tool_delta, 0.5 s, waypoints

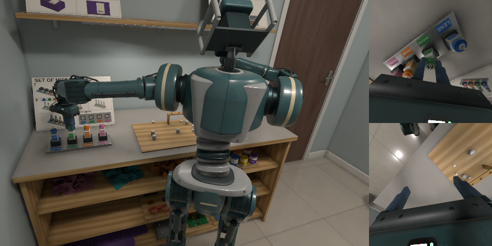R 229 407 1161, 0 100 0, -99 0 17, 110. L -530 560 995, 0 100 0, -91 1 42, 25. Base. Camera 663, 3 44 90, 100 -8 0

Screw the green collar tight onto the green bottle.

R500500500 L500501501500500623489 B500500500
